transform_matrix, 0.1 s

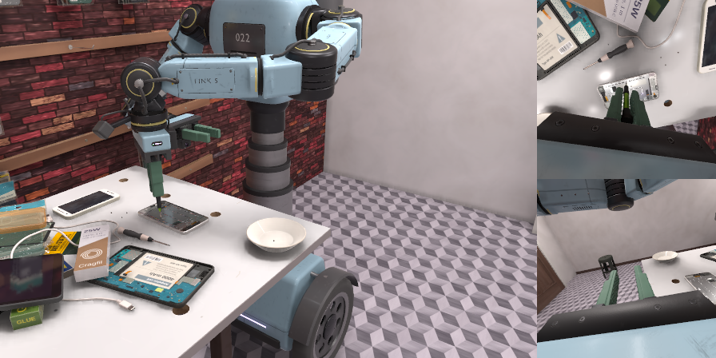R 325 69 119, -5 100 0, 100 5 -1, 28. L 541 125 79, 0 0 -100, -48 -88 0, 14. Camera 1041 752 427, -75 -54 -39, -58 81 0
right matrix: 0.012 0.999 -0.053 0.325 -0.003 0.053 0.999 0.069 1.000 -0.012 0.004 0.119; gripper: 0.028
left matrix: 0.875 -0.484 -0.004 0.541 -0.484 -0.875 0.000 0.125 -0.003 0.002 -1.000 0.079; gripper: 0.014

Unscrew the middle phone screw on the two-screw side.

right matrix: 0.012 0.999 -0.053 0.324 -0.004 0.053 0.999 0.069 1.000 -0.012 0.005 0.119; gripper: 0.029
left matrix: 0.865 -0.501 -0.002 0.541 -0.501 -0.865 -0.001 0.124 -0.001 0.002 -1.000 0.077; gripper: 0.000
